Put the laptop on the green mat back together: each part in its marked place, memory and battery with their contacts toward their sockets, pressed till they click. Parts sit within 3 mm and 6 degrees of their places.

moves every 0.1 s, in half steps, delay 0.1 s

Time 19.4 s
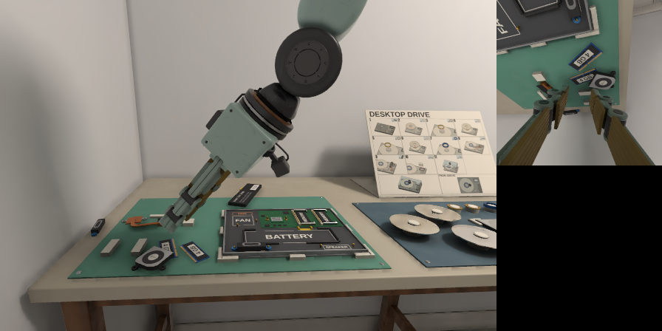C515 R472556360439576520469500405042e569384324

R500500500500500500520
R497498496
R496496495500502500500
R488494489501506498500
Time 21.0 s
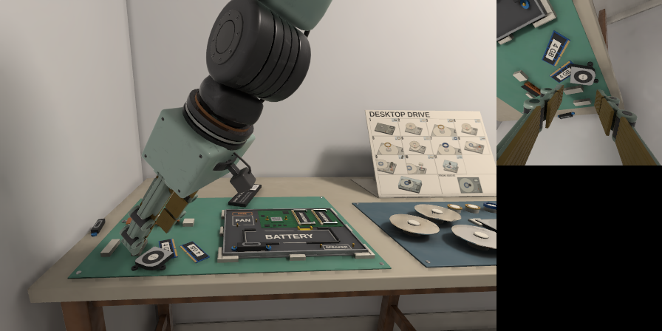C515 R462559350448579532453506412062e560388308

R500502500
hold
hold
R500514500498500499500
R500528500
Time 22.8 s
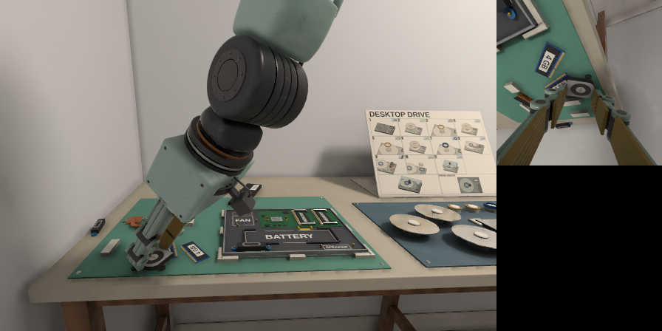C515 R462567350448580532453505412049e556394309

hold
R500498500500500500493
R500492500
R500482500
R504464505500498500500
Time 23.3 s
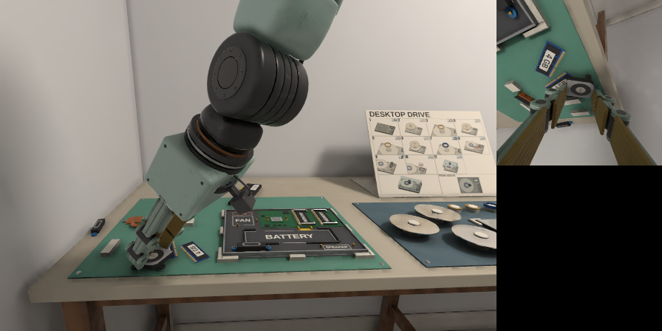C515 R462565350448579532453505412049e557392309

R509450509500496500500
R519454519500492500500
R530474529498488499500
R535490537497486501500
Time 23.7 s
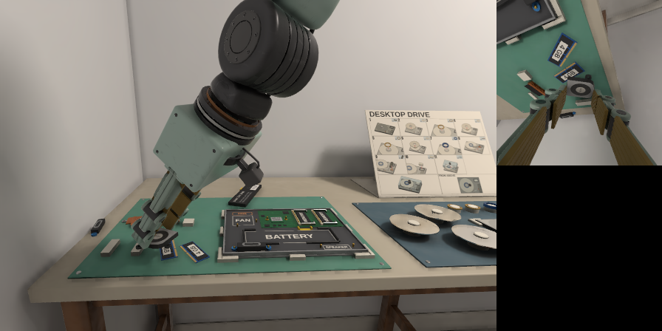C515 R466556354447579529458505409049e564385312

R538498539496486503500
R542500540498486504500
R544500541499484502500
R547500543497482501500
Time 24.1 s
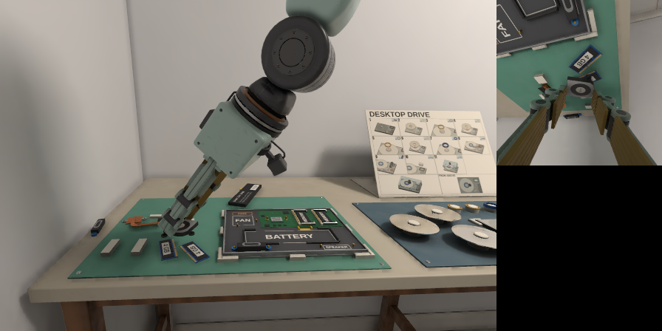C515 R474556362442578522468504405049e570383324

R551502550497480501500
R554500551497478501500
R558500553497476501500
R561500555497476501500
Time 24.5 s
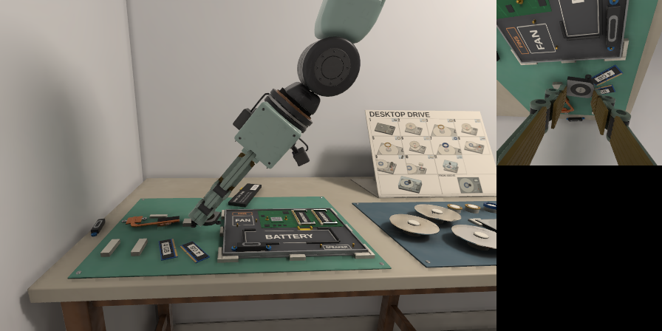C515 R486556373439578512483503401049e578381339

R563502561496476503500
R563502561496476503500
R555504554496478500500
R542508540497482501500
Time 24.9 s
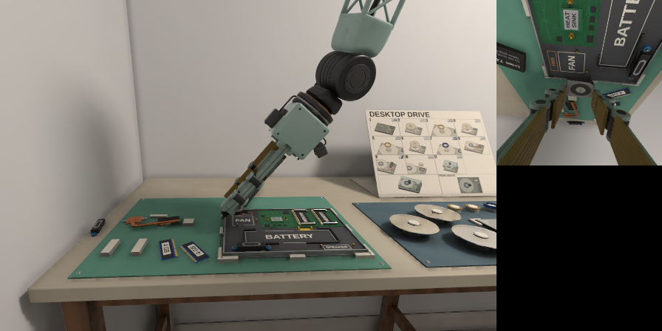C515 R499556385436577500500500400049e589382355

R524518524500490500500
R509524509500496500500
R502522501
R500514500
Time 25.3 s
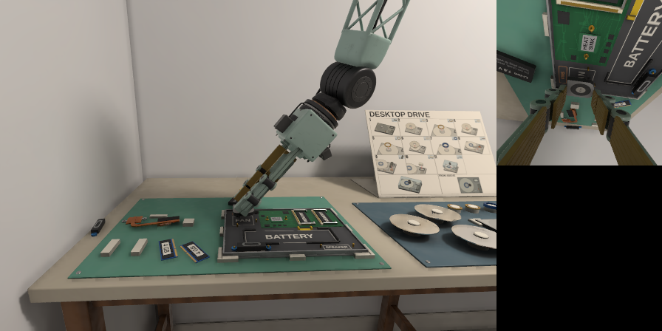C515 R503560388436577496505499400049e590386361

hold
R500500500
hold
hold
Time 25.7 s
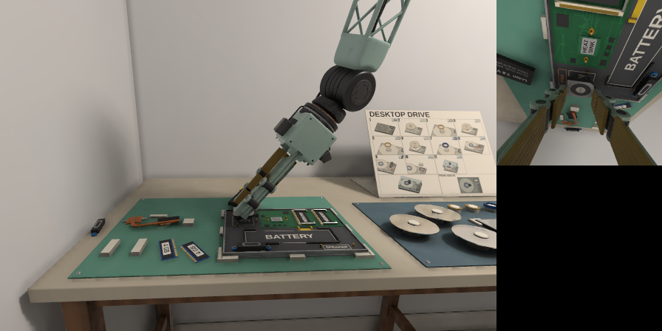C515 R503561388437577496505499400049e590386361

R499504502
R499508502502498501500
R499514502
R500516500500500500500
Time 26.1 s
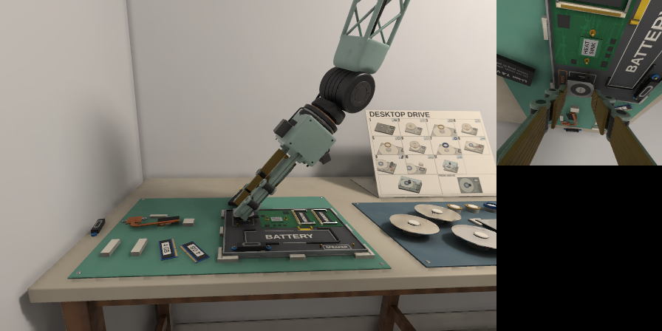C515 R503563388436577496506500400049e589388362

R500514500
R500512500
hold
R500502500
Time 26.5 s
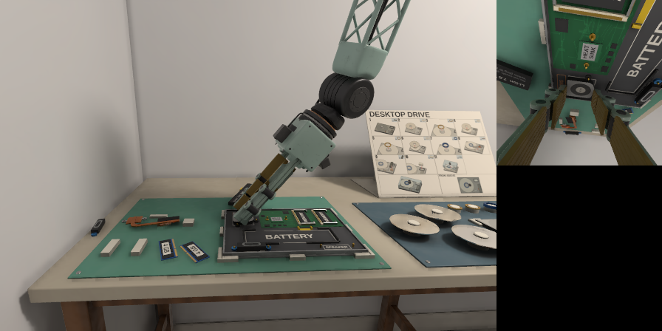C515 R502565388437577496506500400049e588390363

hold
hold
R500500500500500500514
hold
hold
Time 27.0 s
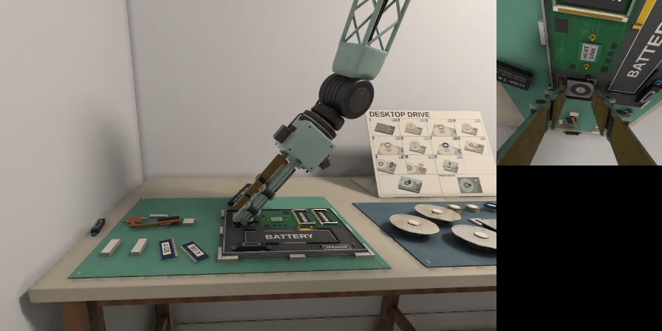C515 R503565388436577496506500400056e588390363

hold
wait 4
R500494500
R500486500
R491470500
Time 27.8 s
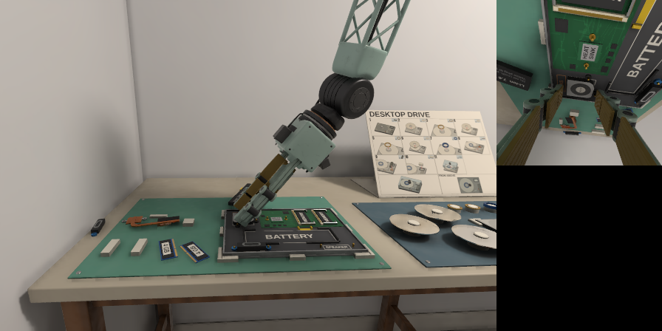C515 R502564388436577496506500400063e589389362

R474456498500498500500
R446454496499496502500
R414472495501494503500
R390490494501492503500
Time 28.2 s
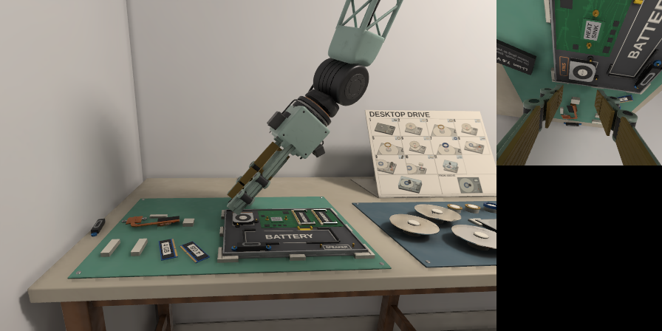C515 R494555388436577495508500400063e587386358

R379498490500492504500
R378498492501492507500
R376500491500492509500
R376498491500492509500
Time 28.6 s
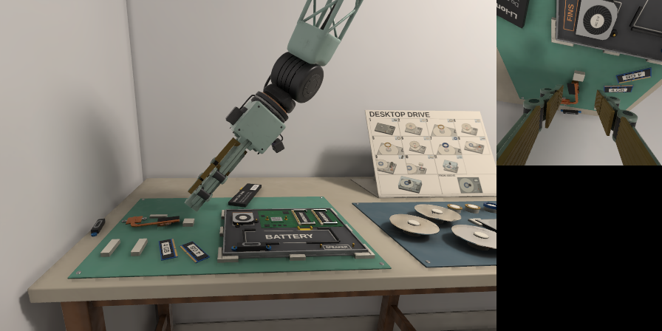C515 R469555386435576490514500401063e577396354

R375498492500494509500
R374500490500494509500
R374500490500492509500
R384500493500494509500
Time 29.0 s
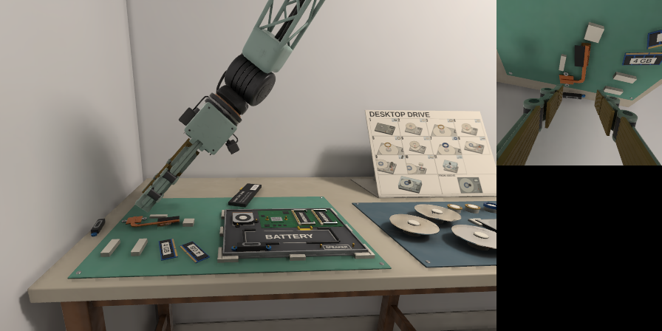C515 R443555385434574485521499402063e566410352

R397502493500496509500
R424506494500496509500
R456516497500498509500
R480520499
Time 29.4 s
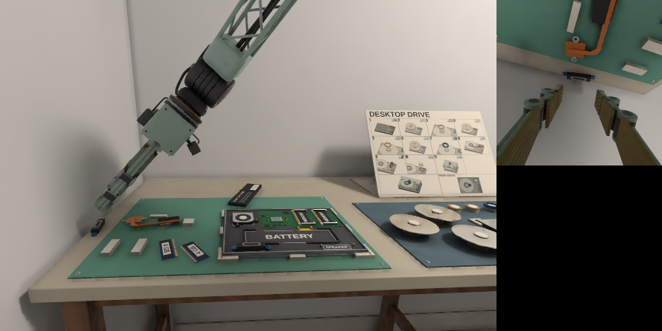C515 R424556384434573482525499403063e559422351

R494518499
R498512499
hold
hold
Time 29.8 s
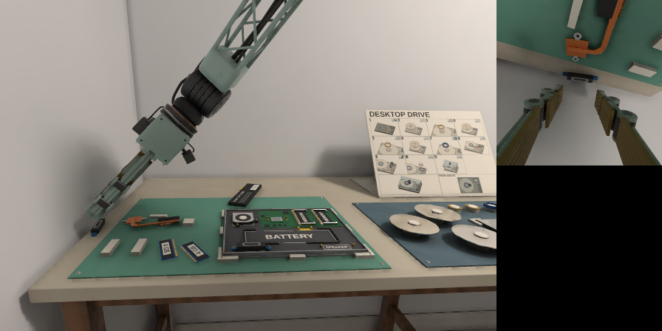C515 R422560383432571482525499403063e558424352

hold
R496504500
R491510500
R489518499
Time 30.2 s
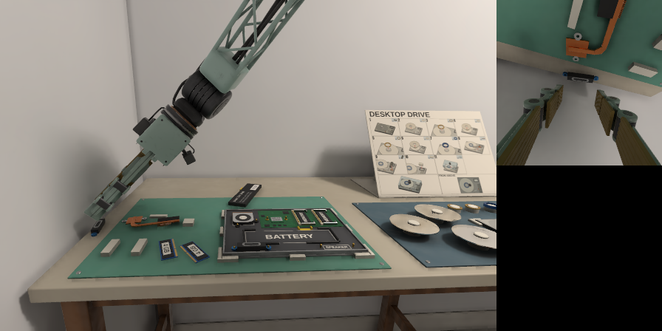C515 R422560383432571482525500403063e557426352

R491524500502500501500
R494524499
R497522501
R499516502
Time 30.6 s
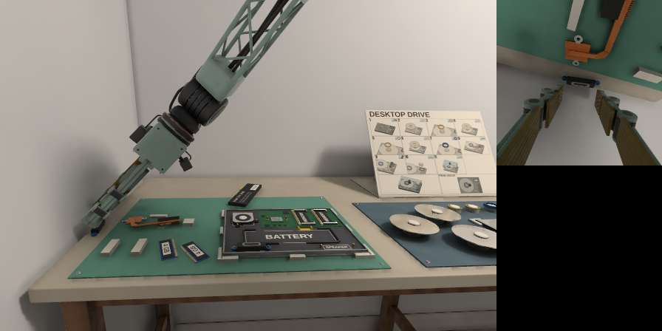C515 R420565383432571482525500403063e556430352

R502512501
R500506500
R500502500
hold
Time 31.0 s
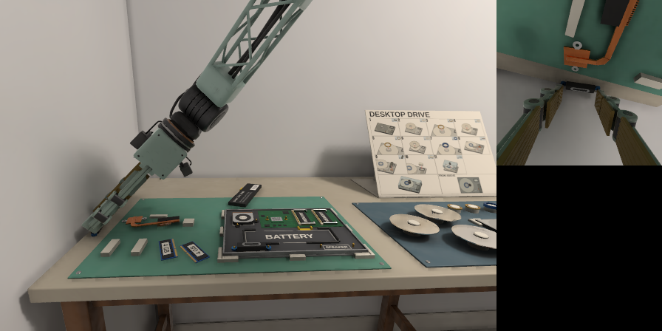C515 R420567383431571483525500403063e556431352

hold
R500500500500500500484
R500500500
hold
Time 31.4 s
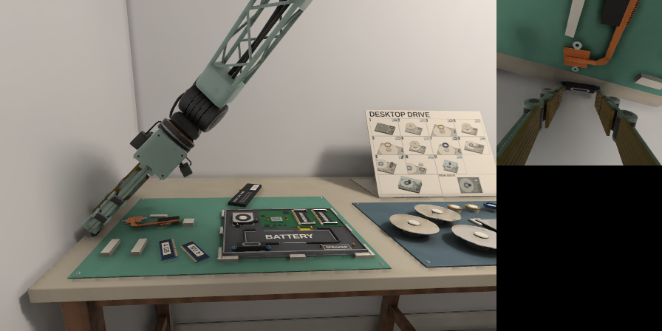C515 R420567383431571483525500403062e556431352

hold
hold
hold
R500498500
R500490500500500500490
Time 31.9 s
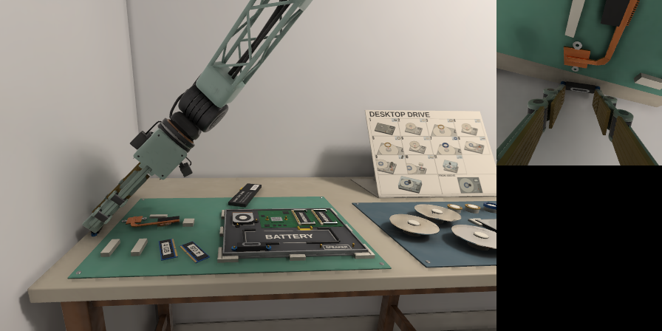C515 R420567383431571483525500403054e556431352

R502480501
R510460498500502500500
R521444495500508500500
R539448491501516498500
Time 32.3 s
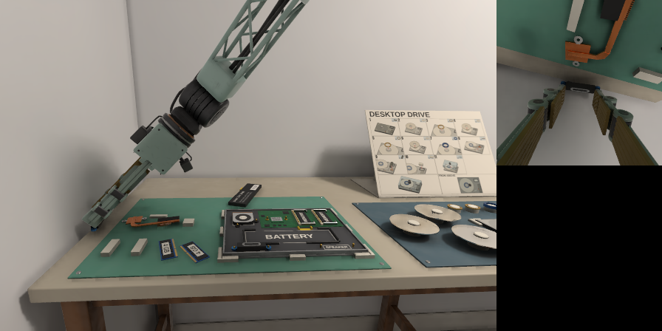C515 R421561383430570484523501403054e558423351

R554470488499520497500
R559490486499522497500
R561498487499522497500
R558502485500522496500
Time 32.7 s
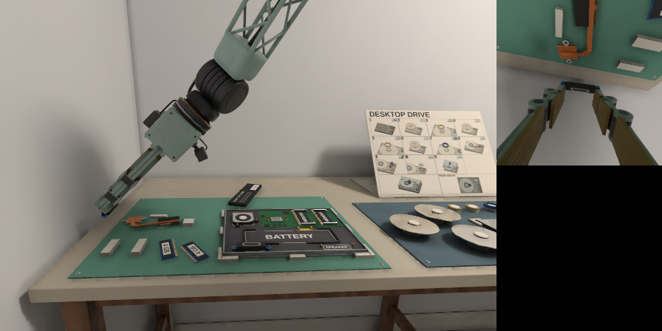C515 R432555381428569495508501400054e563408345

R555504486499522497500
R553504485499520497500
R554502488499520497500
R554502488500520496500
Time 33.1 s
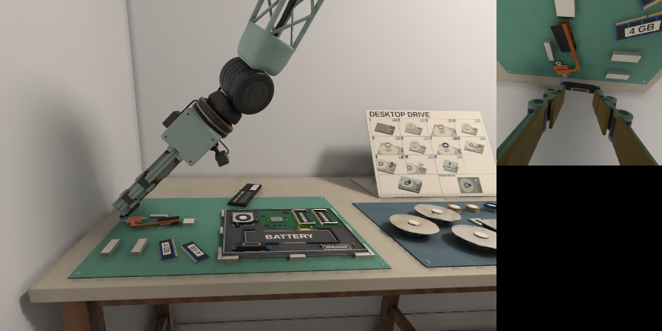C515 R444555379428569506492500400054e565399340

R554502488500522496500
R555504486499522497500
R558502485501524498500
R561500487501526498500
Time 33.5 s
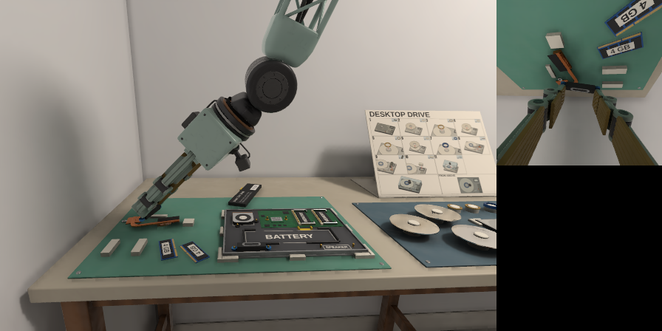C515 R456555376430570517476500403054e567392334

R568502486499528497500
R574500485499532497500
R582500482501534498500
R593502482502540496500
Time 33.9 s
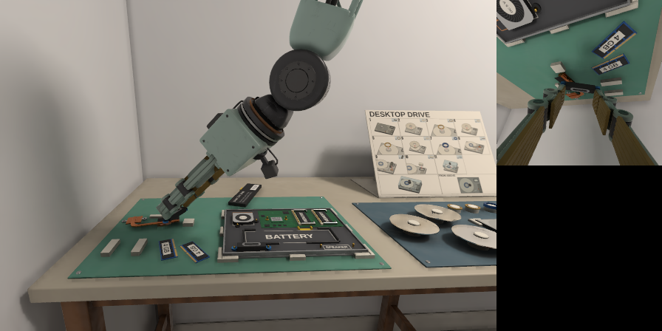C515 R472555373435570530456498410054e568386327

R602502482502544496500
R613502479502548496500
R618502479502550496500
R620502478502552496500
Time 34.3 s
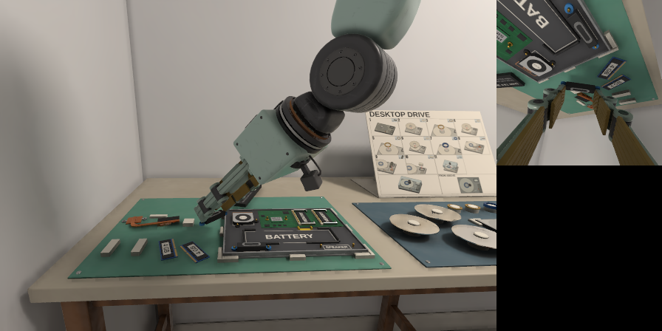C515 R495555368447570548431498428054e568381316

R620502478501552494500
R619502477503552495500
R619502477503552495500
R619502477503552495500
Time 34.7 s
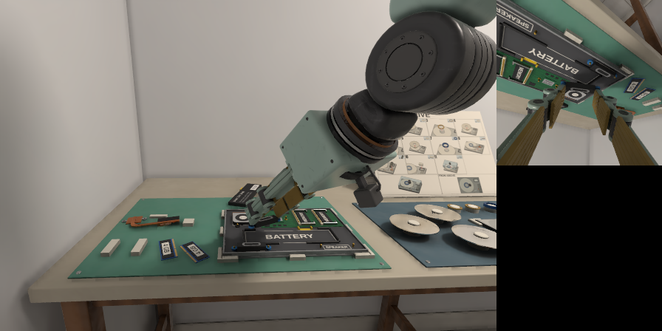C515 R521555363467571563410498456054e566379304

R616502478502550496500
R600502478502544496500
R578508485500536496500
R548518491500524496500
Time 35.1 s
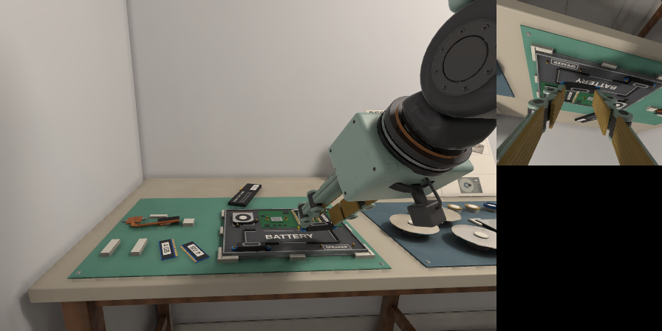C515 R544555358489570570401498486054e565378296

R520526497499514497500
R503524499
R498514499
R498506499
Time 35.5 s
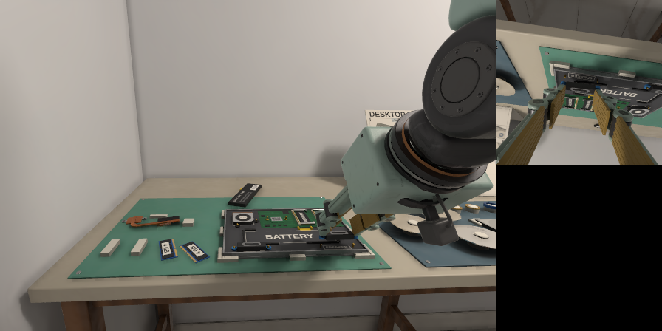C515 R548560357497571571400500495054e562382296

R500502500
hold
hold
R498502499
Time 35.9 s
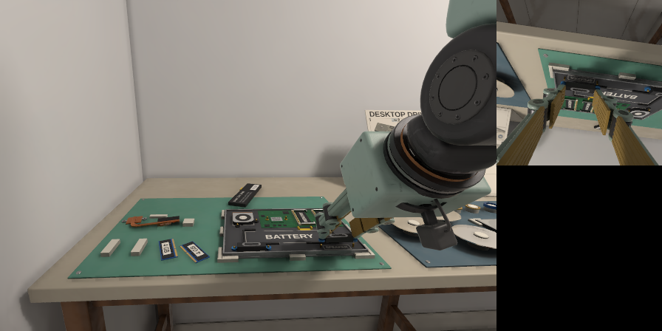C515 R548560357496571570400500495054e562383296

R498506499503500499500
R500512500
R500516500
R500516500
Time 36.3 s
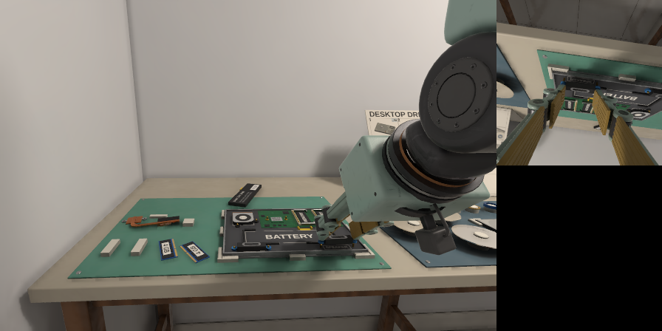C515 R548562357497570571400500495054e559385296

R500512500
R500506500
hold
hold
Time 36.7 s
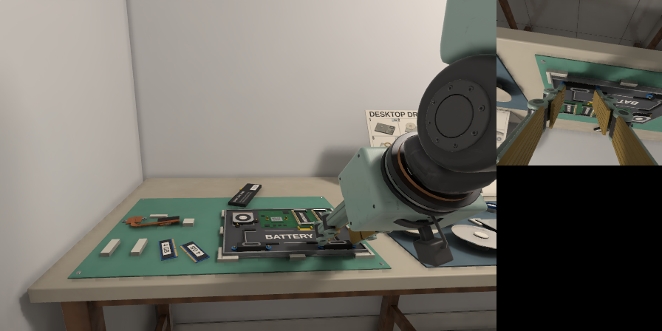C515 R548564357496570571400500495054e558387296

R500500500500500500510
R500500500500500500508
hold
hold
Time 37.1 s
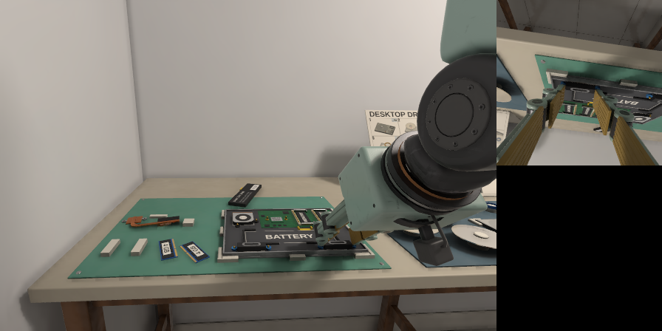C515 R548564357496570571400500495064e558387296

R500494500
R500486500
R491472500498496499500
R473460499497492501500
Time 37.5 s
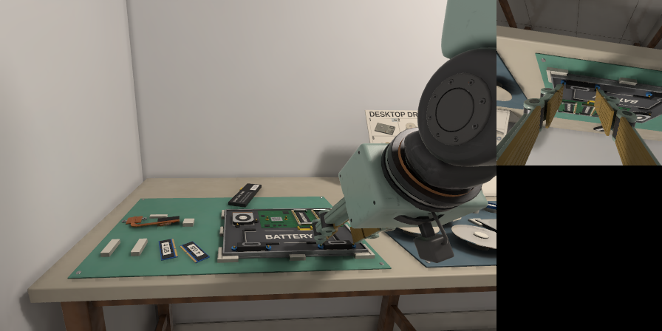C515 R548562357496570571400500494062e561384296

R445464498496486500500
R411480498494478499500
R387494499492472498500
R377498498491468500500
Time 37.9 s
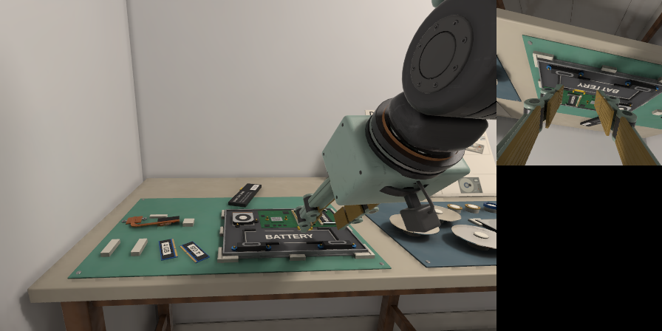C515 R533556357488573567402501482062e565378296

R372498498491466500500
R371500500491466500500
R374498499490464502500
R372498498490464502500
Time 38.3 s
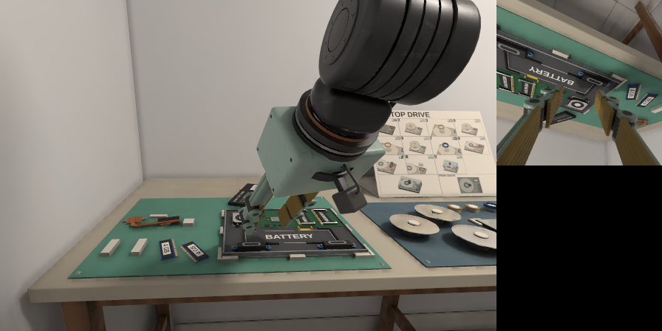C515 R506556357476577559408502460062e565379300

R381498498491466500500
R392500499491470500500
R423506500493476501500
R454516501496484503500
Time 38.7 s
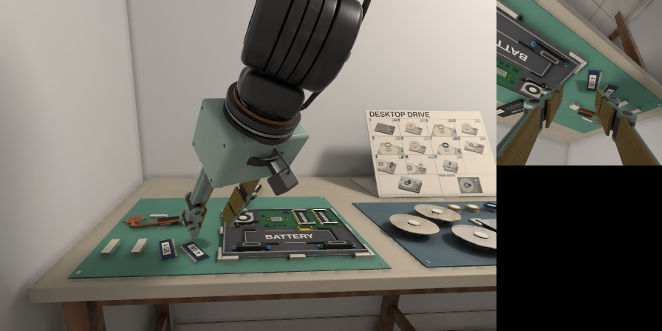C515 R483556357468582548419502442062e563383304

R479520500
R493518501
R500512500
R500506500
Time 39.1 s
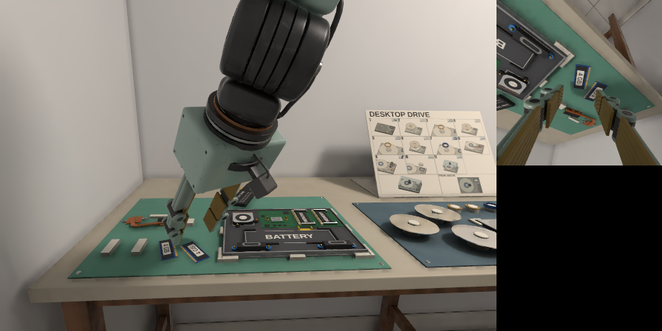C515 R479560357465582546422501438062e561386305

hold
hold
hold
R500512500499500502480
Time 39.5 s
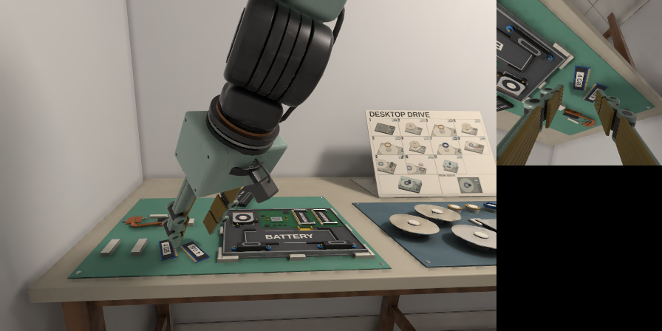C515 R479560357464581545422500438062e561386305

R502526501
R501530503
R499526502
R500520500
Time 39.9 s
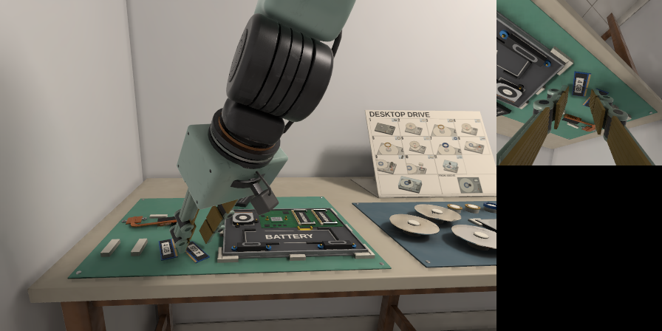C515 R479566357463581545422500438042e558390306

R500514500
R500504500
hold
hold
hold
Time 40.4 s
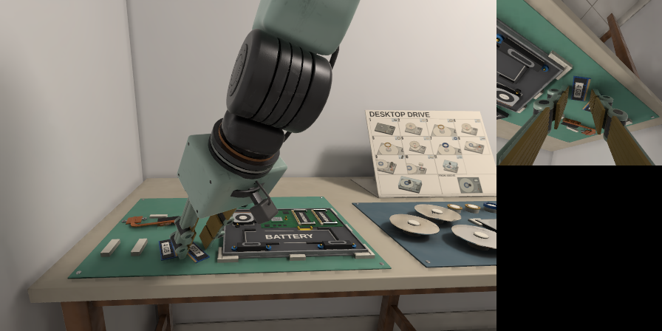C515 R479568357463581545422500438042e557391307

R500500500500500500482
hold
hold
hold
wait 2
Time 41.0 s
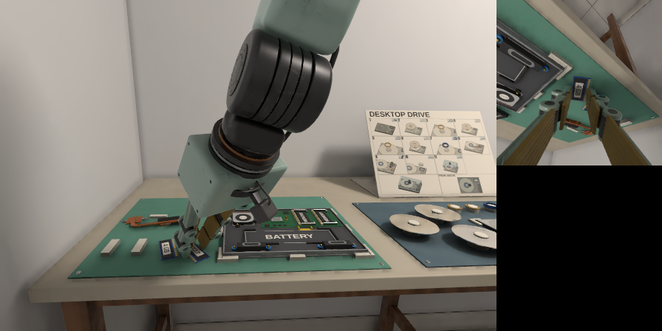C515 R479568357463581545422500438029e557391307

R500496500500500500494
R500486500
R507468504
R522446509500504500500
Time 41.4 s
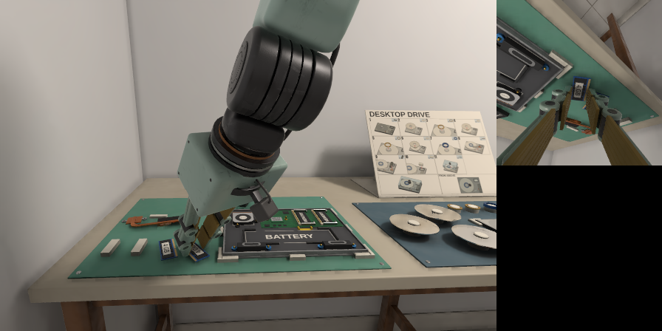C515 R479566357463581545422500438028e559389306

R547444523498512499500
R576460536499520497500
R596482546501524498500
R609494551501528498500
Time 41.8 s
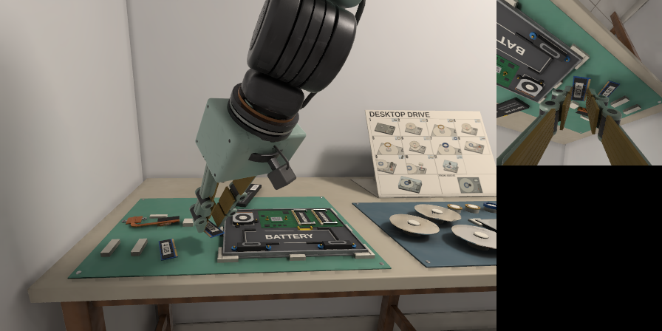C515 R491556362467582548416499445028e568379309

R614502554502530496500
R614504554500532496500
R615504552502532496500
R616504555502530496500
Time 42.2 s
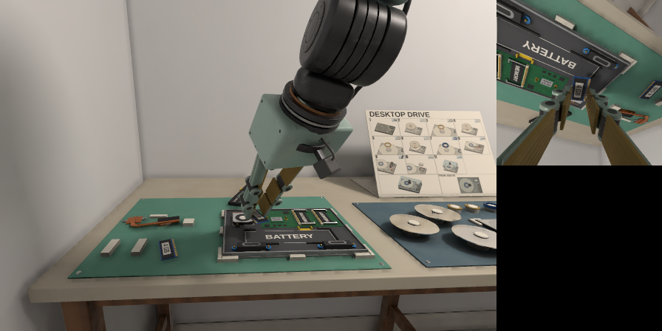C515 R515555373477582553407498463028e573375316

R614502554502530496500
R614502554500532496500
R605504549501530494500
R592506544503526495500
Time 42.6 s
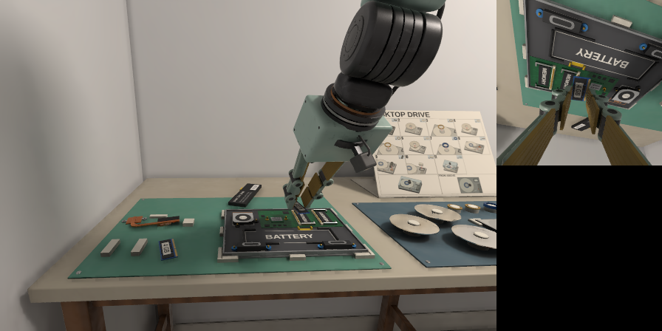C515 R539555384489582556401498483028e579372324

R567512531502518496500
R539522516502512496500
R515526506
R504522502
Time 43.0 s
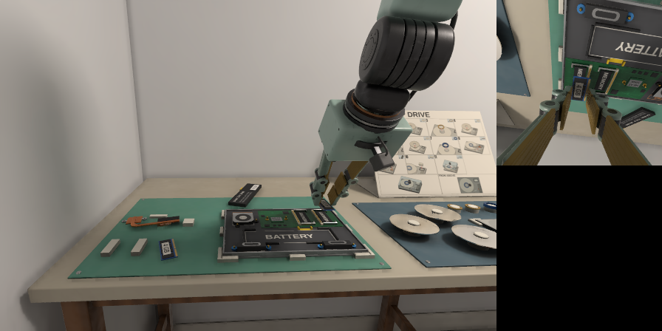C515 R551558390496582558400499494028e579375329

R500512500
hold
hold
hold
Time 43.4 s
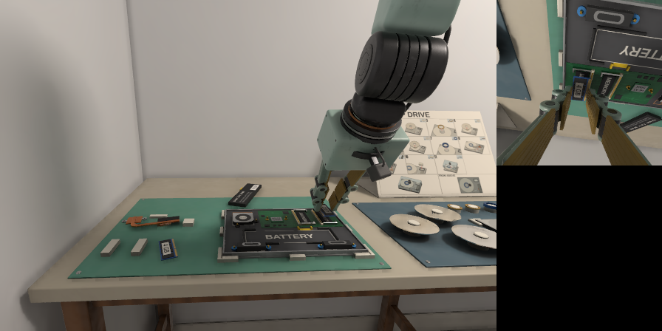C515 R551560390497581558400500495028e577377329

R500504500499500502500
R502506501
R502512501
R500516500
R498516499
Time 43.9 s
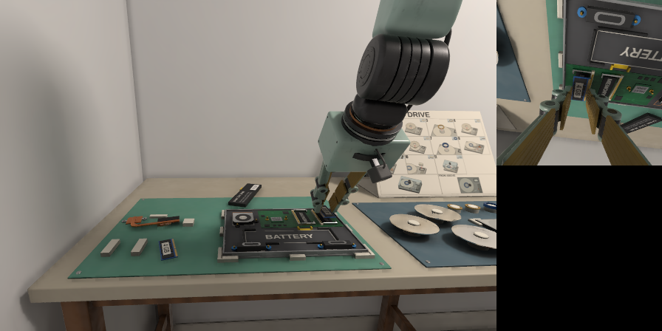C515 R551562390497581558400500495028e576378330

R500510500
R500504500
hold
hold
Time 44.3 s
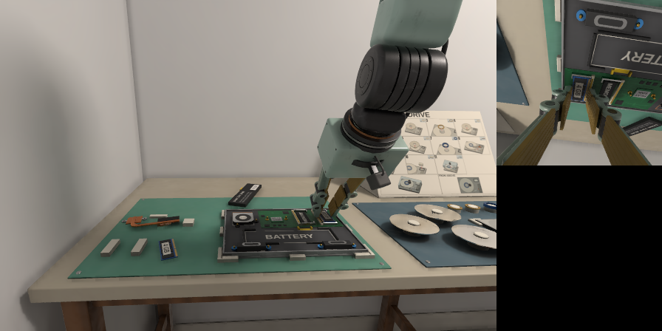C515 R551564390497581558400500495028e575380330

R500500500498500499510
hold
hold
hold
R500498500
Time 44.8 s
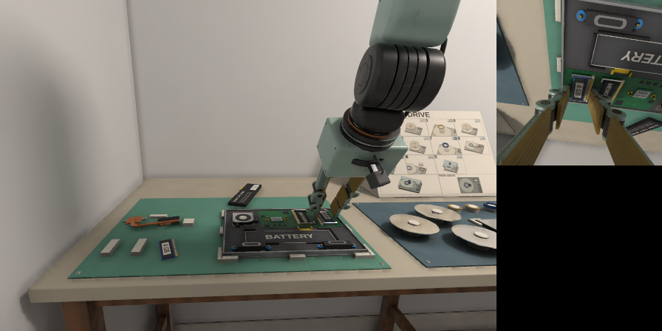C515 R551564390497582557400500495039e575379330

R500492500
R502488505
R502490513
R503496515
